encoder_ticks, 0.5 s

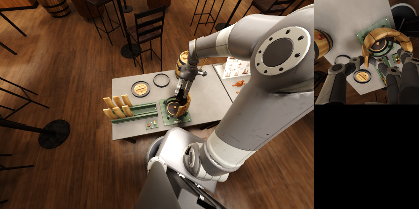R joints -18 17 12 115 -19 56 -171, 472 226 303, -1 1 -100, -99 -15 1, 9, tips 0 -18 175, 30 94 176, 0 15 177, -30 94 176. Torso joints 831. Base. Camera -6 185 917, 37 20 -91, 47 -88 0
1842,2247,2182,3357,1832,2686,100,9,0,-18,175,30,94,176,0,15,177,-30,94,176,831,0,0,2048

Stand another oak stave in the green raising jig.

1840,2292,2180,3387,1849,2592,136,0,0,-5,169,30,94,176,0,-6,168,-30,95,176,831,0,0,2048
